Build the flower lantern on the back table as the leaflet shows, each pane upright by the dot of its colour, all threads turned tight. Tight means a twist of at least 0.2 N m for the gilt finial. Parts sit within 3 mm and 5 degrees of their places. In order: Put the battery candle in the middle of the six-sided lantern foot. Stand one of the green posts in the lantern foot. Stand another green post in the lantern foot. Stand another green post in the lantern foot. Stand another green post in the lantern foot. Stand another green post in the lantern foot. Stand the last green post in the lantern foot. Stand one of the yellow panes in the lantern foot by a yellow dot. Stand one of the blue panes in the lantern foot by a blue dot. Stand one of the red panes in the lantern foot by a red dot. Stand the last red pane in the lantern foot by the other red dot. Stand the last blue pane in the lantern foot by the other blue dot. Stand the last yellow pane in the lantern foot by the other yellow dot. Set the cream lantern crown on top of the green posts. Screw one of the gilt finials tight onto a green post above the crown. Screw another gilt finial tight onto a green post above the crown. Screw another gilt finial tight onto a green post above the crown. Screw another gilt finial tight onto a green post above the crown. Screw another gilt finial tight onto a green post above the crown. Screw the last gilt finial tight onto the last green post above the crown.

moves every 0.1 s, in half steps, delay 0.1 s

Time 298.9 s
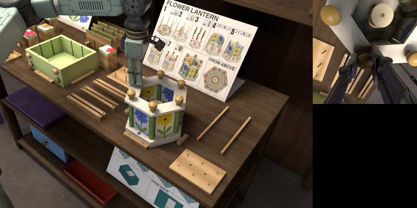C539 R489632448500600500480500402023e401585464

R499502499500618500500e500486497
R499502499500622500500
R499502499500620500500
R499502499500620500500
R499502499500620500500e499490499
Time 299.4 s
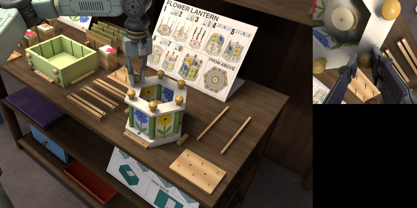C539 R489632448500600500401500484023e402586464

R499502499500620500500e497482497
R499502499500620500500
R500502500500622500500
R500502500500620500500
R500502500500620500500
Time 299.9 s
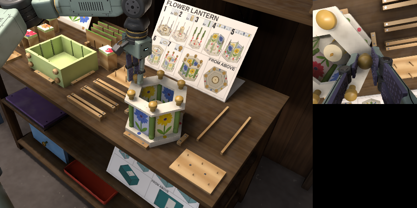C539 R489632448500600500442500581023e402586464

R500502500500612500500
R500502500500570500500
hold
R500502500500504500500
hold
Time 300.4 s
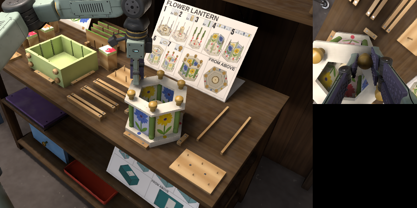C539 R489632448500600500502500600023e402589464

R500502500500500500510
R500502500500500500509
hold
hold
R500500500500492500500
R500500500500450500500
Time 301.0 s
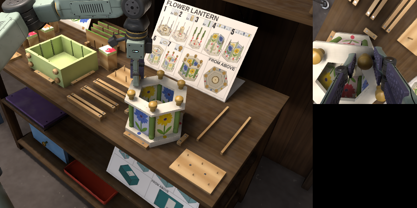C539 R489633448500600500502500600032e402590464

R500500500500406500500
R500500500500384500500e490452493
R500500500500378500500
R500498500500380500500
R501498499499378499500
